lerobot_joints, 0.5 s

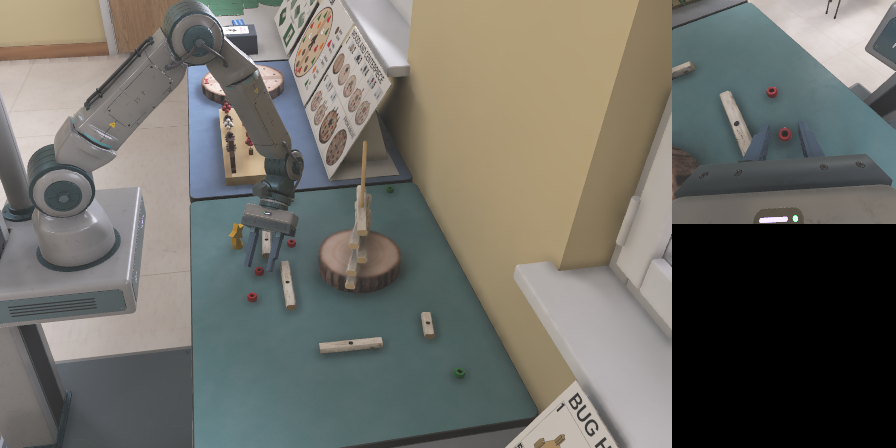R joints -13 42 -1 116 -38 60 -20, 425 -51 27, -33 -63 -70, -89 47 0, 40. Torso joints 409. Camera 384 -1112 910, 15 79 -59, 98 -18 2
{"j1.pos": -12.6, "j2.pos": 42.3, "j3.pos": -1.2, "j4.pos": 116.1, "j5.pos": -38.5, "j6.pos": 60.4, "j7.pos": -19.5, "grip.pos": 36, "t1.pos": 409.2}

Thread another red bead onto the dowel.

{"j1.pos": -12.7, "j2.pos": 43.6, "j3.pos": -1.4, "j4.pos": 116.0, "j5.pos": -38.8, "j6.pos": 59.5, "j7.pos": -18.9, "grip.pos": 31, "t1.pos": 409.2}
